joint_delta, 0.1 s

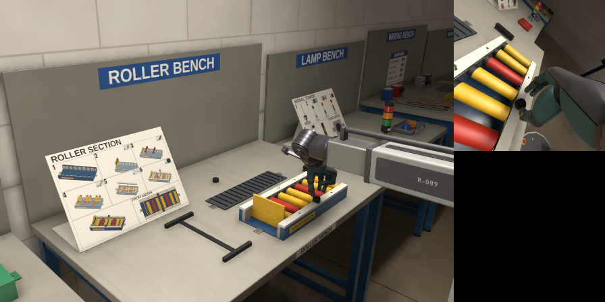R joints 3 86 104 -37 -86 91, 643 -147 98, 0 0 -100, -3 -100 0, 35, tips 14 22 122, 24 72 123, 6 73 123, -8 31 78, -18 32 70. Torso joints 694. Base. Camera -13 941 704, 66 -66 -35, -70 -71 1

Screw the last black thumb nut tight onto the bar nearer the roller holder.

R499507500500493496500t500500500i500500500m500500500r500500499l500500501 B500500500
